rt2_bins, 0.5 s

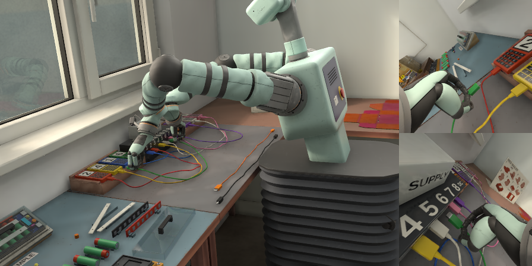R 565 -15 35, 11 0 -99, -7 -100 -1, 0, tips 14 34 91, 16 46 93, 6 38 53. L 523 341 69, 11 1 -99, 8 -100 0, 0, tips 15 -34 91, 16 -45 92, 6 -38 52. Base. Camera -233 1386 573, 43 -85 -30, -90 -42 -8

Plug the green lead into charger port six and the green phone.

0 136 129 129 128 133 139 255 128 128 128 128 128 128 128 128 128 128 128 128 128 128 128 255 128 128 128 128 128 128 128 128 128 128 128 128
